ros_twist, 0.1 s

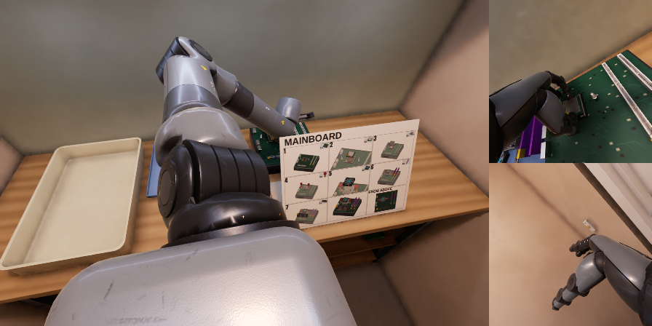R 514 -296 504, 79 61 -4, 61 -79 8, 96, tips 17 -13 122, 29 106 123, 6 107 125, -18 107 121. L 307 715 65, 1 -1 -100, 16 -99 1, 16, tips 18 -23 108, 26 -67 109, 6 -45 65, -13 -42 58. Head 79 49. Camera 66 76 677, 13 64 -75, 98 -19 0

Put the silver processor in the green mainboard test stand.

right_twist: {linear: {x: 0.000, y: 0.000, z: 0.000}, angular: {x: 0.00, y: 0.00, z: 0.00}}
right_gripper: {position: 0.096}
right_thumb: {thumb_x: 0.000, thumb_y: 0.000, thumb_z: 0.000}
right_index: {index_x: 0.000, index_y: 0.000, index_z: 0.000}
right_middle: {middle_x: 0.000, middle_y: 0.000, middle_z: 0.000}
right_ring: {ring_x: 0.000, ring_y: 0.000, ring_z: 0.000}
left_twist: {linear: {x: 0.013, y: -0.002, z: 0.009}, angular: {x: 0.04, y: -0.03, z: -0.18}}
left_gripper: {position: 0.001}
left_thumb: {thumb_x: 0.000, thumb_y: 0.000, thumb_z: 0.000}
left_index: {index_x: 0.000, index_y: 0.000, index_z: 0.000}
left_middle: {middle_x: 0.000, middle_y: 0.000, middle_z: 0.000}
left_ring: {ring_x: 0.000, ring_y: 0.000, ring_z: 0.000}
head: {pan: 0.00, tilt: 0.00}
